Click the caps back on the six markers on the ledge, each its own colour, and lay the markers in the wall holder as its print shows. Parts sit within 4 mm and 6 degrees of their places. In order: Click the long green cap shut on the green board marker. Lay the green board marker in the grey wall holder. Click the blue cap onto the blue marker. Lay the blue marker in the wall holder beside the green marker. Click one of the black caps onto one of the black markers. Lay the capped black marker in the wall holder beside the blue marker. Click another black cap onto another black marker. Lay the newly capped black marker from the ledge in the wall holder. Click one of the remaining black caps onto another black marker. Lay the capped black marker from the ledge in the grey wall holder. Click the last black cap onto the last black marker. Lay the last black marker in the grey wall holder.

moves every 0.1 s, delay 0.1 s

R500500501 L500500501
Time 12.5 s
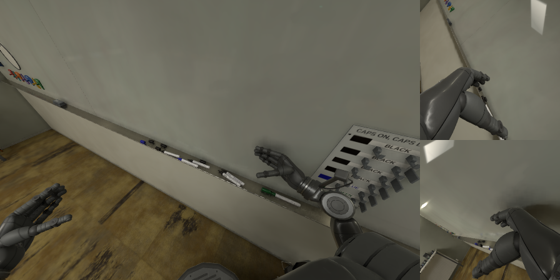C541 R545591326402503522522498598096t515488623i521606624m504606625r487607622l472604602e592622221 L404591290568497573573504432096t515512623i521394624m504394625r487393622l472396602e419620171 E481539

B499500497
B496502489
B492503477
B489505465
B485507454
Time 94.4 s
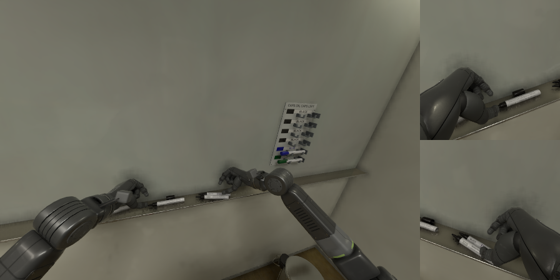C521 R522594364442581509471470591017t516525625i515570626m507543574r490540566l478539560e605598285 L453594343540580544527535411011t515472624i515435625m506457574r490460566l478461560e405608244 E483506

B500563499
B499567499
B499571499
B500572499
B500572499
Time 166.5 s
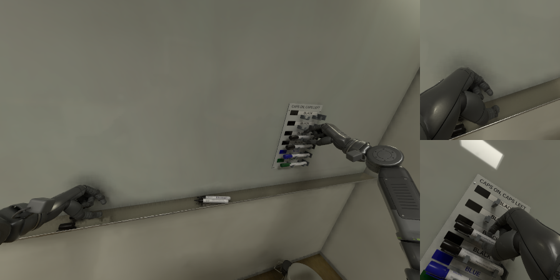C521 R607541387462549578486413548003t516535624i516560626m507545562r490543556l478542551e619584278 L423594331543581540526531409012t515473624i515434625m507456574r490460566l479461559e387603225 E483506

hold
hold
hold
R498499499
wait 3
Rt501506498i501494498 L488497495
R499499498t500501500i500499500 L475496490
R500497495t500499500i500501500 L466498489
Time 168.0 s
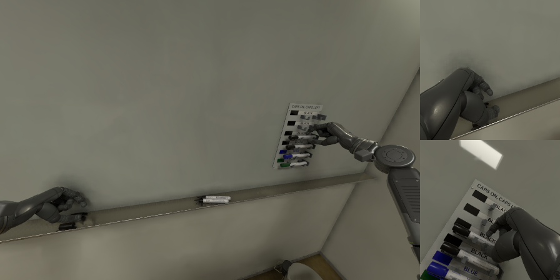C521 R609539382461550578487414548008t516531624i516563625m507545562r490543556l478542551e621584275 L410594327543581539526530408012t515473624i515434625m507456574r490460566l479461559e383601218 E483506

R489505469487492504500i499505500m500500507r500499504l501497505
R477510470486491504500t499497500m500500506r500499507l501498505e513497480
R468514474486491504500l500500503e510498484
R464515479486491504500m500500502r500499505l500500503
R462516484486491504500m500500502r500500502
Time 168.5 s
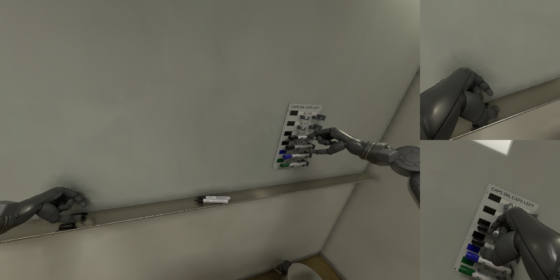C521 R599544368448562559484425565018t515524624i515570625m507545571r490540564l478539557e628582266 L410594328543582539526530408012t515473624i515434625m507456574r490460566l479461559e382601219 E483506

R462515487486491504500r500500501
R467512490487491504500m500500502l501500501
R471510492487492503500
R470510491491495502500
R465511489495498500500m500499501
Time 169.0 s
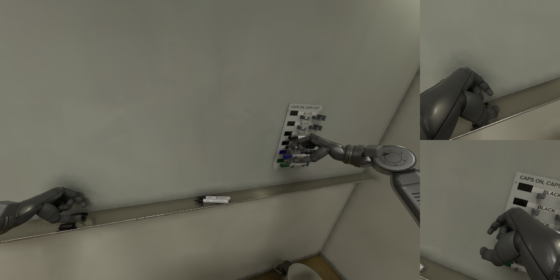C521 R582552362437569535478441578018t515524624i515570625m507544573r490540566l479539559e628581266 L410594328543582539526530408012t515473624i515434625m507456574r490460566l479461559e383601218 E483506

R456514486498500498500e504500494
R450515485498501498500
R445517485498501498500
R445516486498501498500
R445516486498500498500
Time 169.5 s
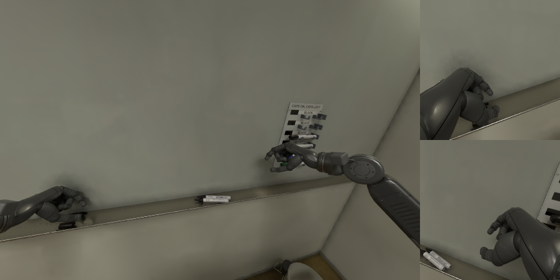C521 R558560356439573532477446581017t515524624i515570625m507544574r490540566l479539559e629580264 L410594327543582539526530408012t515473624i515434625m507456574r490460566l479461559e383600218 E483506

R445517487498500498500
R445517488498501499500
R445517488498501499500
R445517488498501498500
R444517488498501498500
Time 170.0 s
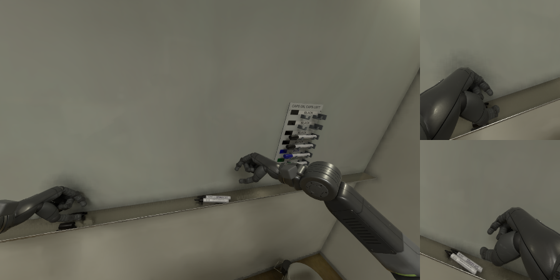C521 R531569350442576529476450583017t515524624i515570625m507544574r490540566l479539559e620587274 L410594327543582539526530408012t515473624i515434625m507456574r490460566l479461559e383600218 E483506

R445517488498501498500
R445517489498501498500
R445517490498500498500 L500499499
R445517490498500498500
R445517490497501498500
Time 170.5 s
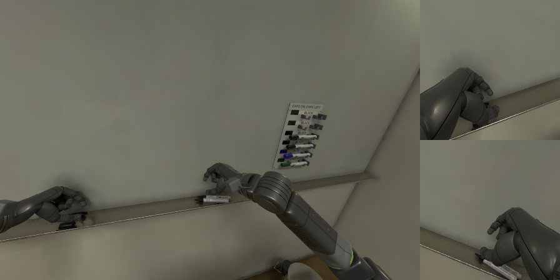C521 R503579345445579527475454585017t515524624i515570625m507544574r490540566l479539559e600597288 L410594327543582539526530408012t515473624i515434625m507456574r490460566l479461559e383600218 E483506

R445517491498501498500
R445517492498501498500
R445518492498501498500
R445517494498501498500
R446516495498501498500e452502503
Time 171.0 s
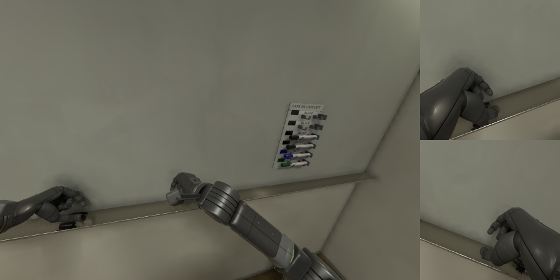C521 R475588341448582524475458587017t515524624i515570625m507544574r490540566l479539559e573603296 L411594327543582539526530408012t515473624i515434625m507456574r490460566l479461559e383600218 E483506

R454513498498501499500e459498502
R464510499498500499500
R481507500
R494501500
hold
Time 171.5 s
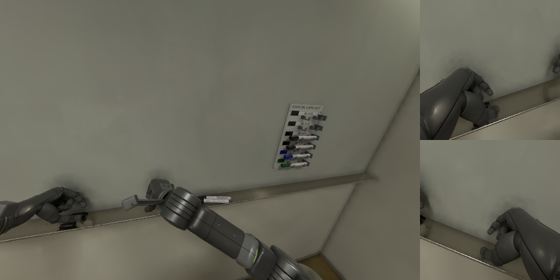C521 R456595340450584522474462589017t515524624i515570625m507544574r490540566l479539559e555604297 L411594327543581539526530408012t515473624i515434625m507456574r490460566l479461559e383601218 E483506

hold
hold
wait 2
R503499501
hold
hold
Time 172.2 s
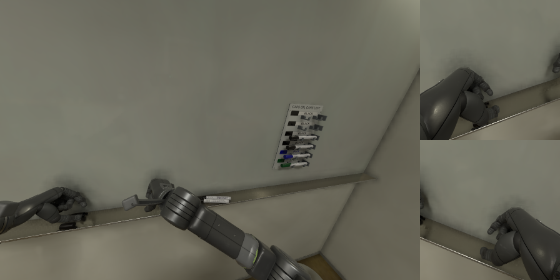C521 R457594340450584522474462589017t515524624i515570625m507544574r490540566l479539559e555604297 L411594327543581539526530408012t515473624i515434625m507456574r490460566l479461559e383601218 E483506

hold
B500502500
B500511500
B501525500
B502540500
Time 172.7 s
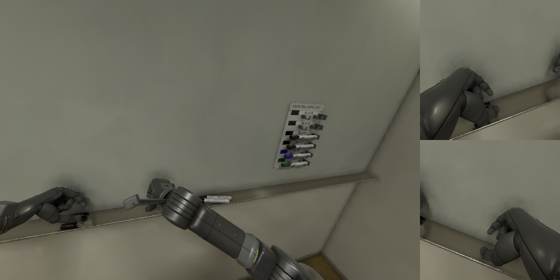C521 R456594341450584522475462589017t515524624i515570625m507544574r490540566l479539559e555604297 L410594327542582539526530408012t515473624i515434625m507456574r490460566l479461559e383601218 E483506

B502552500
B502558500
B503559500
B503555500
L503498500500500500500 B502547499
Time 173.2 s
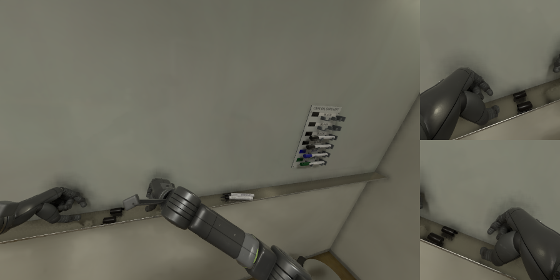C521 R457594341450584522474462589017t515524624i515570625m507544574r490540566l479539559e558604298 L411594328543581539526530408012t515473624i515434625m507456574r490460566l479461559e387601219 E483506

B501536499
B501521500
hold
hold
hold
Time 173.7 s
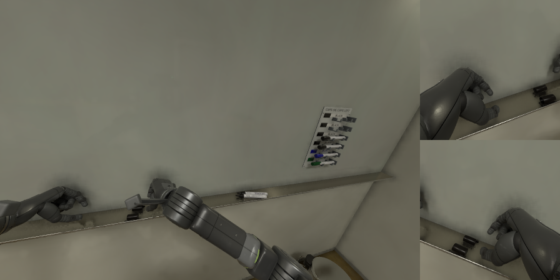C521 R458594341450584522475462589017t515524624i515570625m507544574r490540566l479539559e557604297 L412594328543581539526530408012t515473624i515434625m507456574r490460566l479461559e384601219 E483506

hold
hold
hold
hold
hold
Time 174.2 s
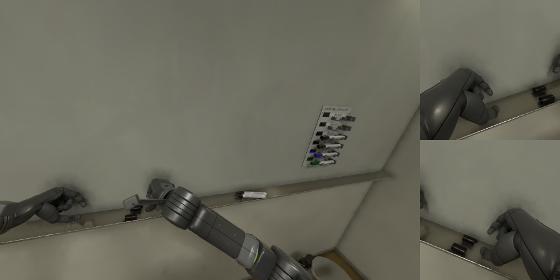C521 R457594341450584522474462589017t515524624i515570625m507544574r490540566l479539559e555604297 L411594327543581539526530408012t515473624i515434625m507456574r490460566l479461559e383601218 E483506

hold
hold
R493500496493500498500t500501500i500499500
R485501492486500496500
R478502487482500495500t501505499i501495499m500500499r500500499l500500499
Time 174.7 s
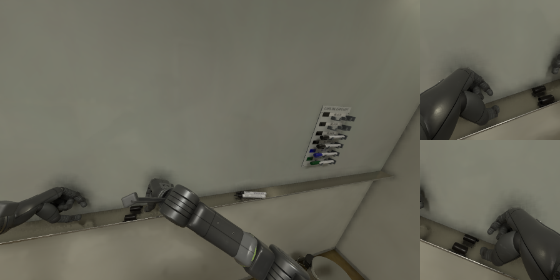C521 R455595340451586517474467591017t515525624i515569625m507543574r490540566l479539559e554604297 L411594327543581539526530408012t515473624i515434625m507456574r490460566l479461559e383601218 E483506

R477505486482500494500t500502500i500499500m499500501r500500501l500500501
R480506488482500495500i500499500m499500501r500500501l500500501
R485506492484500495500t500504499i500496499m500500499r500500499l500500499
R492507495489500497500t500499500i499500500m500501500r500500499l501500500
R498508497t500503500i500497500m500500499l500500499
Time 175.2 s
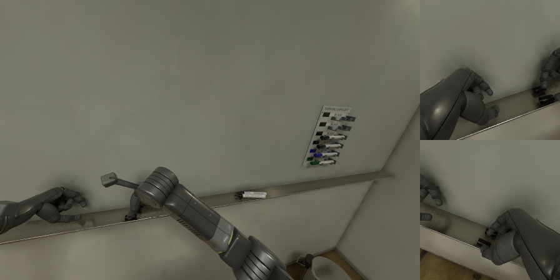C521 R445598334459591490472498596011t515529624i516565625m506543573r490540566l479539559e539597298 L411594327543581539526530408012t515473624i515434625m507456574r490460566l479461559e383601218 E483506

R501509499498500499500t500499501i500501501m500500501r500500501l500500501
R501508501498500499500t500501500i500499500
R500504503t500506499i500494499m500500499r500500499l500500499
R499501506t500499500i499500500m500500501r501500500l501500500
R499499508501500501500r501500500
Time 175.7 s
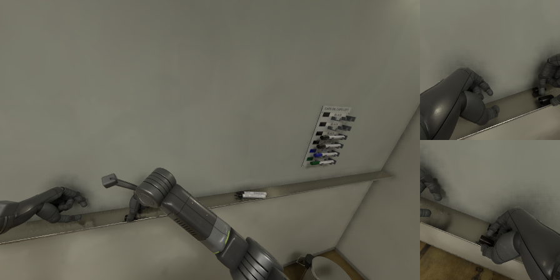C521 R445602334461591486472503596007t515531624i515563625m506543573r490540565l478539559e537598297 L411594327543581539526530408012t515473624i515434625m507456574r490460566l479461559e383601218 E483506

R499499508t500497501m500500501r500500501
R500501505502500501500i500501500
R500502502
R501505500502501500500
R501506499
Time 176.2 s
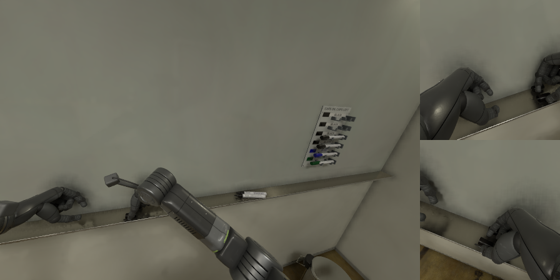C521 R444603337460591488472500596010t515528625i515563625m506543574r490540566l479539560e537598297 L411594327543581539526530408012t515473624i515434625m507456574r490460566l479461559e383601218 E483506

R501505499501500500500
Ri499504501
Ri499505502
Rt499498500i499506502
Ri499507502
Rt499505500i500498501
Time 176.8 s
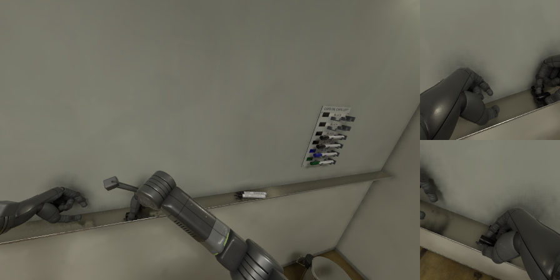C521 R444604337460591490472499596008t516530624i516562625m506543574r490540566l479539560e537599297 L411594328543581539526530408012t515473624i515434625m507456574r490460566l479461559e383601219 E483506

Ri500496500
Rt500502500i501494500
Rt500503499i500496499
Rt500508497i501492497m500500498r500500498l500500498
Ri501493497m500500497r500500497
R501499499t500509497i501493497m500500497l500500497
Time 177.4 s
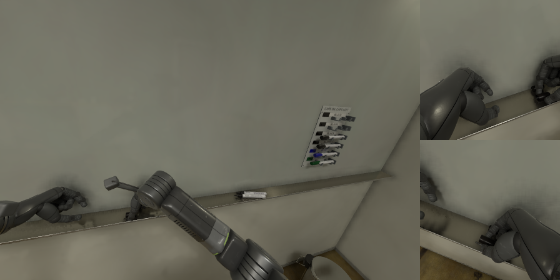C521 R444604337460591489473499596006t516531625i516559626m506543574r490540566l479539559e537599297 L411594328543581539526530408012t515473624i515434625m507456574r490460566l479461559e383601218 E483506

R501496499t500510497i501492497m500500497r500500497
R501491498t500511497i502490497m500500497r500500497l501500498
R502485498t500508498i501492498m500500497r500500497l501501498
R502482497504500502500t501505499i501495499m500500497r500500497l500501498e502493504
R503484497510500503500t501505499m500500497r500501498
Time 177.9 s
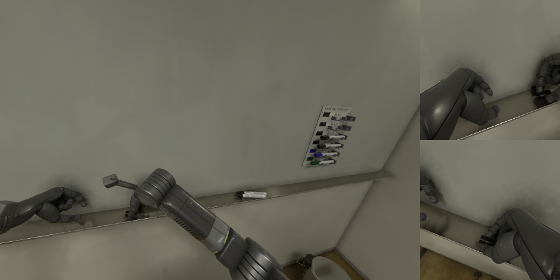C521 R444602337460591489473499596005t515531624i516559625m507544569r490540561l479539556e537597297 L411594327543581539526530408012t515473624i515434625m507456574r490460566l479461559e383601218 E483506

R503487496515500504500l500501499
R503488495517500505500r500501499
R503490496514500504500
R502494498507500503500
hold
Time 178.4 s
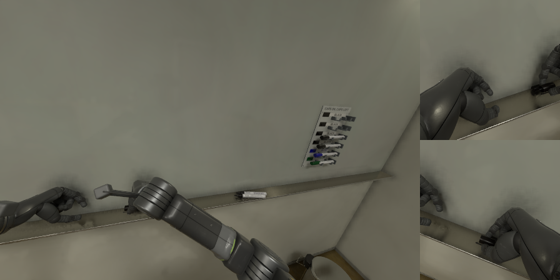C521 R445595336454588510473476593006t515531624i516560626m507544566r490541559l479541554e541599298 L411594327543581539526530408012t515473624i515434625m507456574r490460566l479461559e383601218 E483506

hold
R501499499
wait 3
R501499499
hold
hold
R503498499495505499500 L488495492500499502500t500503500i500497500
R505498499489510497500 L473493485500499504500
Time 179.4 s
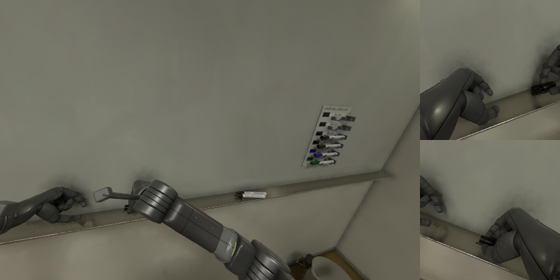C521 R445595336453588511474474593006t515531624i516560626m507544566r490541559l479541554e542600298 L411594327543581539526530408012t515473624i515434625m507456574r490460566l479461559e383601218 E483506

R507497499486513496500 L457493481500498506500
R508498500486513496500 L453498481500498506500
R509498501487513496500e490482505 L457502485500498506500
R509498501487513495500e493477508 L466503490500499505500
R509497502488513494500e494474509 L481503495500499504500
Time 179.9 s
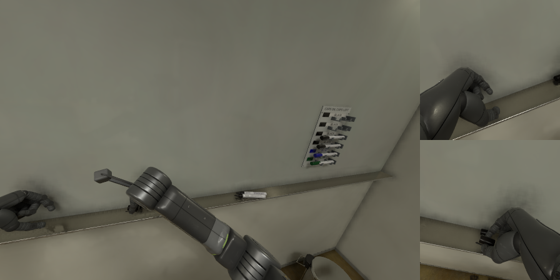C521 R448595335459591500492496600006t515531624i516560626m507544566r490541559l479541554e536595298 L391593320535585540526533409017t515475624i516431625m507456574r490460566l479461559e378595208 E483506

R509498502488513494500t502506499m500500501e493475507 L493500498
R508498502490513494500i500495499e494475506
R509498501491512494500r499500500e494476505
R508499501491512494500e494477504
R508498501492512495500e494478503
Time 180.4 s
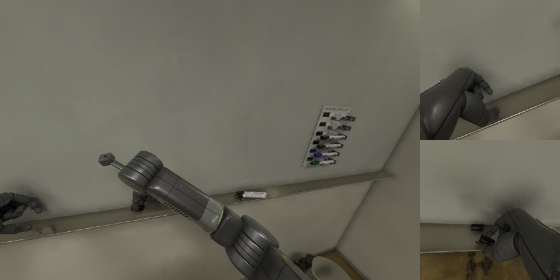C521 R452595336468594491516515598006t516531624i515560626m507544567r490541559l479541554e533582302 L386594319531586541526533409017t515475624i516431625m507456574r490460566l479461559e377594206 E483506

R508499502494512494500e494478502
R509498502495512494500e494479501
R509499502496512494500e494480501
R508499501497512495500t500505499i501494498e494481500
R508500501498512495500e494483500
